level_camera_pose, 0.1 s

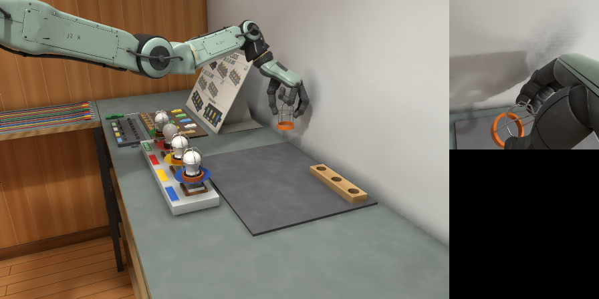R 183 370 1160, 0 100 0, 94 0 -34, 47, tips 20 22 149, 31 89 150, 8 90 150, -13 51 67. Base. Camera 512, -1 39 92, 100 3 0
R546592540500600500594500466047t500500500i500500500m500500500r500500500 B500500500

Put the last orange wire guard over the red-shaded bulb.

R546588540500600500594500466033t501513498i500495499m500492498
